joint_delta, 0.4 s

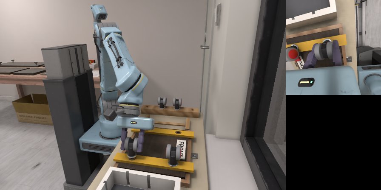R joints 58 16 4 106 -41 44 -135, 321 -453 67, 1 -49 -87, -100 -1 -1, 38. Torso joints 239. Camera 503 -885 388, -26 91 -33, 96 26 -4

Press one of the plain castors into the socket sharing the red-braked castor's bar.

R489525489518484472535491
